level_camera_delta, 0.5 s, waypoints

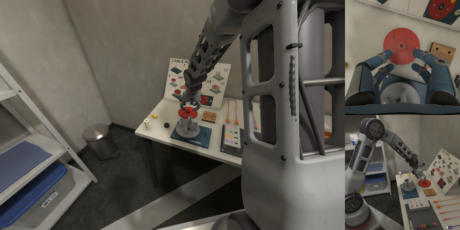R 103 431 618, 3 91 41, 100 -1 -6, 43, tips 18 -29 146, 18 30 146, -18 29 146, -18 -29 147. Base. Head -10 39. Camera 514, 0 63 78, 100 0 0

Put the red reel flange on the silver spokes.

R502522557505488501499t500500500i500500500m500500500r500500500 B500500500
